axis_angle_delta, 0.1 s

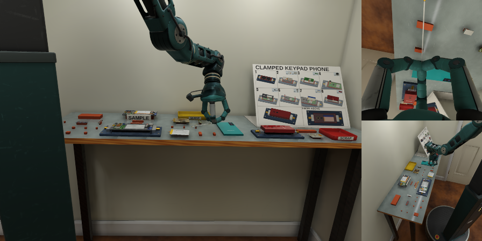R 501 16 46, 14 -9 -99, 83 56 7, 0, tips 0 -7 136, 6 4 136, -6 3 136. Base. Camera -163 -530 296, 64 72 -28, 75 -66 3

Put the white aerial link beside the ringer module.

position: -2.5 1.7 0.1; rotation: -0.11 0.13 0.98 13.8; thumb: 0.0 0.9 -0.7; index: -1.3 -0.7 -1.1; middle: 1.3 -0.7 -1.1
base: 0.0 0.0 0.0
